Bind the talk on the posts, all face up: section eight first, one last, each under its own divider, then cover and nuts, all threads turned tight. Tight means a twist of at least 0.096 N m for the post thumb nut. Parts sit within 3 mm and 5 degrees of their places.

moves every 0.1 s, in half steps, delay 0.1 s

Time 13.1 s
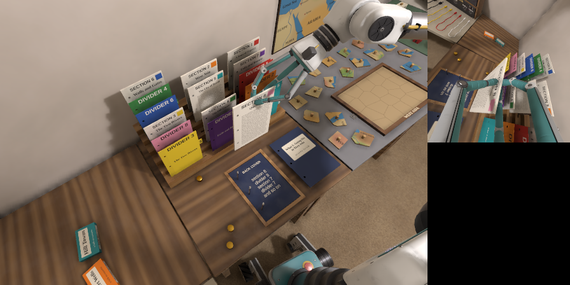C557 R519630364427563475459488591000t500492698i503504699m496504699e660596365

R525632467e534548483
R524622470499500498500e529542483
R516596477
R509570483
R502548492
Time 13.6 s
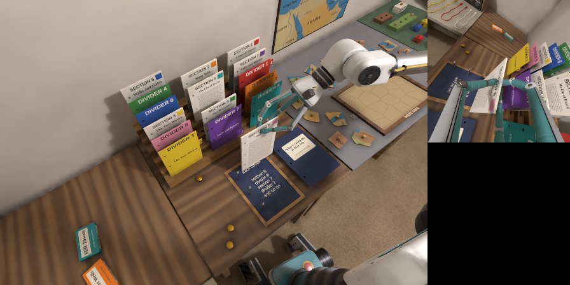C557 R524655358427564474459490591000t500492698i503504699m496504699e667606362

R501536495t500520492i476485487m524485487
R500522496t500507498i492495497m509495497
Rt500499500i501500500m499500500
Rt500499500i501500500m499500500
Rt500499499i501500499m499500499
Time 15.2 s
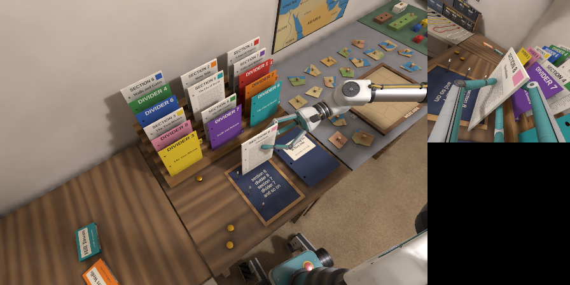C557 R526677359410525465463494593006t500489698i506506699m494505699e674629354

R507550500483502538500t500496502i502499501m498500501
R504530500489502525500i498497501m502497501
hold
R501504497t500499500i496497500m504497500
Rt500507498i493496497m507496497
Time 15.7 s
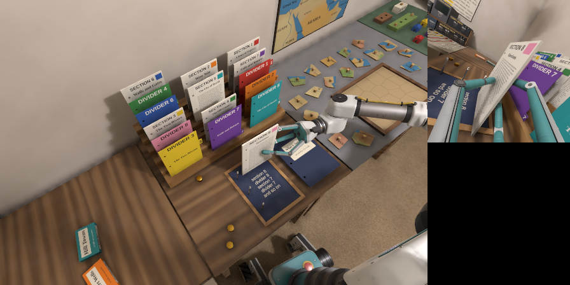C557 R528685359406501465465496594006t500485700i506503700m494503700e671648347

Rt500518494i480489490m520489490
Rt500503499i495498498m505498498
Rt500510496i483491492m517491492
Rt500520491i471484484m528484484
Rt500525489i466481480m534481480
hold
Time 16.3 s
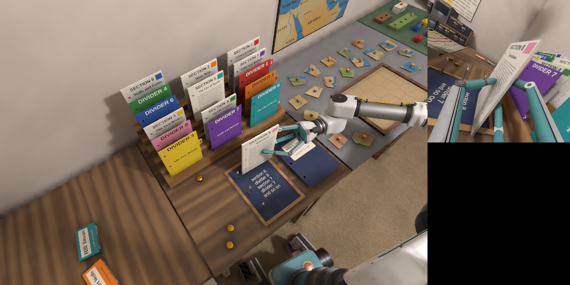C557 R528685359406501465465496594000t500489698i504502699m496501699e671648347

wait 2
R500492496497500499500
R500484493493500495500e509498495
R505482488478500485500e517492490
R510486481458502471500e524490486
R514494473443502461500e528488484
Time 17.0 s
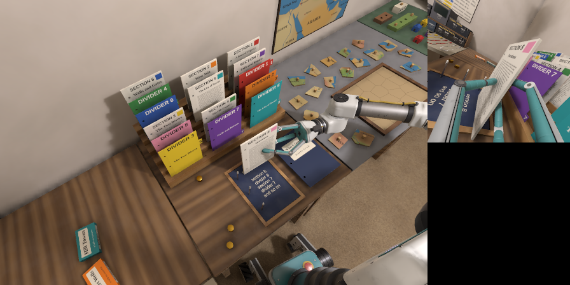C557 R528683359406502465465501594000t500490697i503502699m497502699e672648347

R515500470433504456500e525484488
R517502469430502455500e520472498
R515500470429502453500e514462508
R515498470431502452500e511456515
R515496470430502451500e507454519
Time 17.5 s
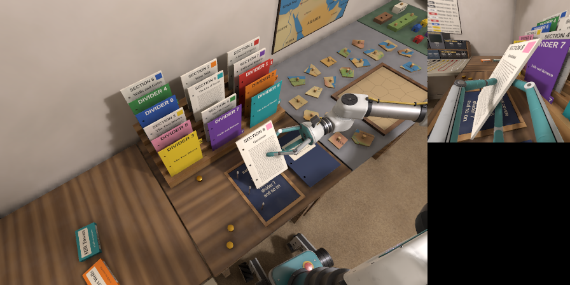C557 R531684353408514463474551582000t500490697i503502699m497502699e677643345

R515496470428504452500e504456519
R515494470428504452500
R515494470429502453500
R515494470429502453500
R501498465438502457500
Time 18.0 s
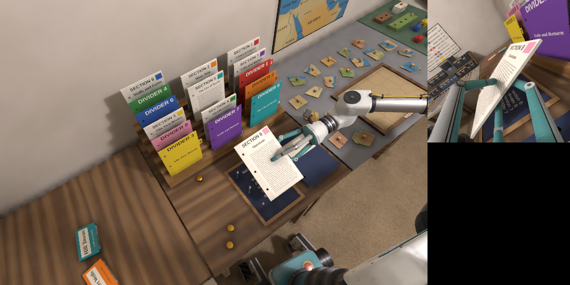C557 R535684347414524454501589545000t500490697i503502699m497502699e677634349

R475502457450502466500
R462510458468500477500
R464518465
R476518479
hold
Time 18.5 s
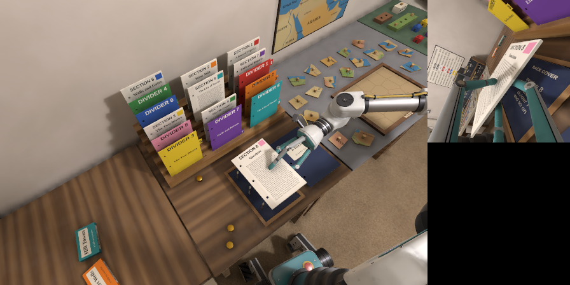C557 R532686339420526446522597514000t500490697i503502699m497502699e672634354

R494504494
hold
hold
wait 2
R501504497503500501500
R501512497505500501500
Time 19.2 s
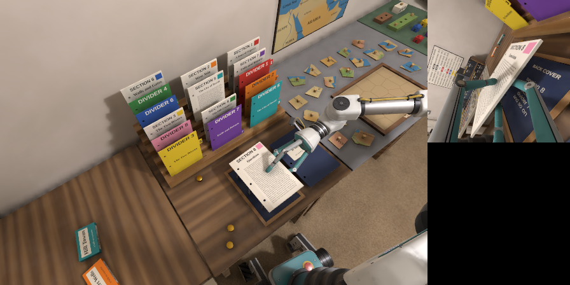C557 R530688338420526446523596513000t500490697i503502699m497502699e671635354

R501520497509500504500
R499522498509500504500
R499518498
R496512498
R496510498e495500503
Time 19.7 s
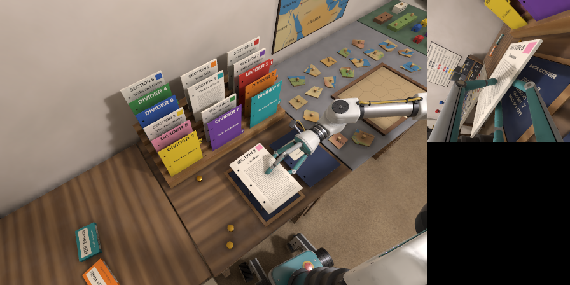C557 R531692338419527448521596518000t500490697i503502699m497502699e671637353

R495510496e495500503
R498510497e497502502
R498512497
R501512497
R499514498
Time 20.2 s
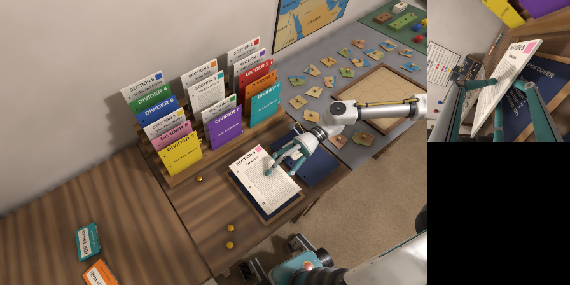C557 R530694338419527448521596518000t500490697i503502699m497502699e670638354

hold
hold
hold
hold
R500508496502500496500
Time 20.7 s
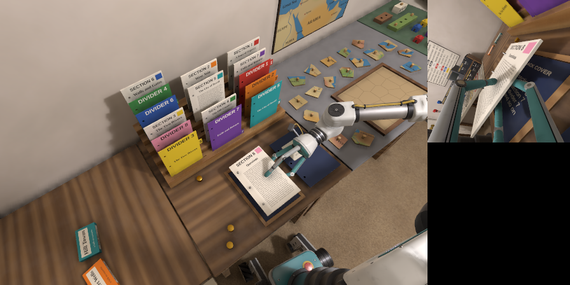C557 R530696338419527448521596518000t500490697i503502699m497502699e669639354

R498518497505500493500
R497532495507500489500
R497542495508500486500
R496540498508500486500
R498534497507500489500t500517493i474485486m525486486
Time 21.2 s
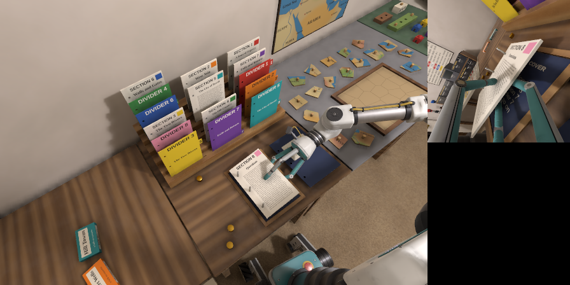C557 R530703338421534449527594522000t500490697i503502699m497502699e668638355

R498520497505500493500t500506498i491495496m509495496
Rt500499500i501500500m499500500
Rt500499500i501501500m499500500
Rt500499500i501500500m499500500
R499498498t500498500i501500500m499500500
Ri501500500m498500500
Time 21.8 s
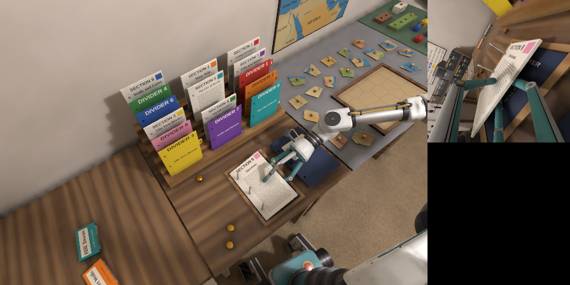C557 R530707338423539450531592524005t500487698i506504700m494503699e666638356

Ri501500499m498500499
Rt500501500i501500499
Rt500503499
Rt500504500i501499500
Rt500504500i501499500
Rm500499500
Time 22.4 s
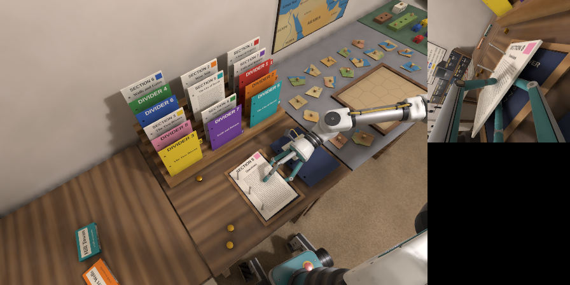C557 R530707338423539450531592524007t500489698i507505699m492504699e666638356

hold
Rt500502499
R505498501502500496500t500499500i505500500m497501500
R517498509504502491500t500497500i509503500m493503500
R529496518508502486500t500495501i509503500m492503500
R540494525508502482500i506502500m495502500
R548494530510500478500
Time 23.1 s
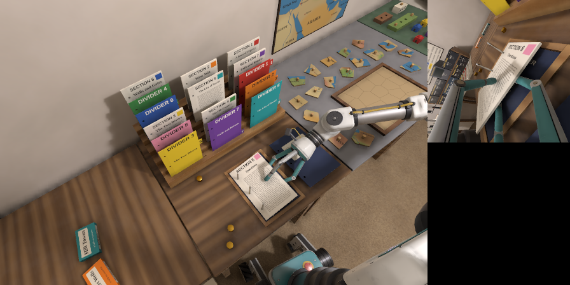C557 R532707339424543451534590525019t500486698i515508699m486508699e668635356

R550494531510500478500t500499501m500500501
R551490533510500481500i499499500m501500501
R555478535505500485500e532460488
R546452531504500491500i498499500m502499500e531458486
R524418525505498497500i497499500e528456488
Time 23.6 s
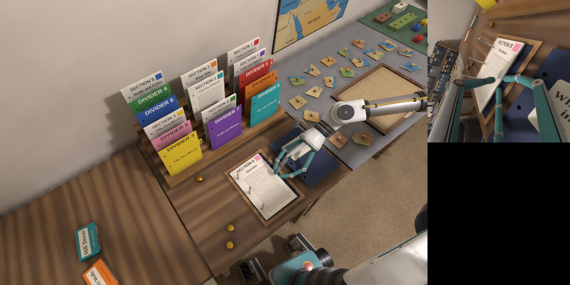C557 R543707347431556454547583531023t500484700i517509699m485509700e673627355

R488394516514492504500e512458500
R449384509530480512500
R418386506546470520500
R398388504556462525500
R389390504562458527500
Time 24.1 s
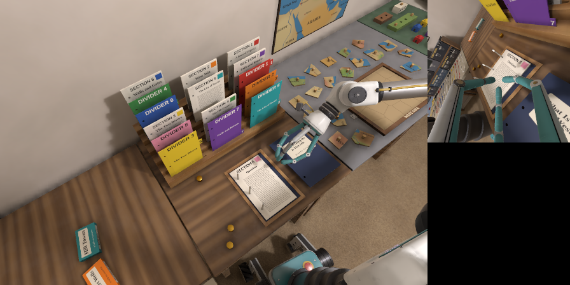C557 R541687351432560457540579546020t500484700i514508699m486508700e674619357

R388392502564456527500
R388392502565458529500e420470546
R388392502565458529500e417466544
R386394503565458529500e413462541
R384396503565458529500
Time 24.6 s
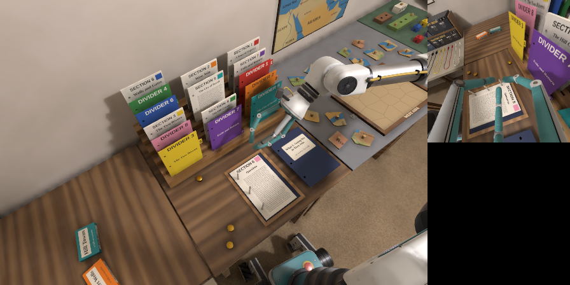C557 R518665353432564464506553585020t500484700i514508699m486508700e657613367

R374408506561460529500
R363424510554464526500
R350448516547470521500
R341468521538476517500e357490521
R339482522531480514500e356494512
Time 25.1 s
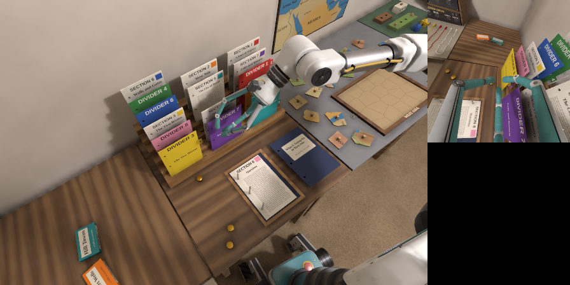C557 R491648356429564472473512596020t500484700i514508699m486508700e633608375

R341488521529482513500e358498502
R359492520525486511500e374502494
R388494514519490510500
R429496509513494506500
R464496502
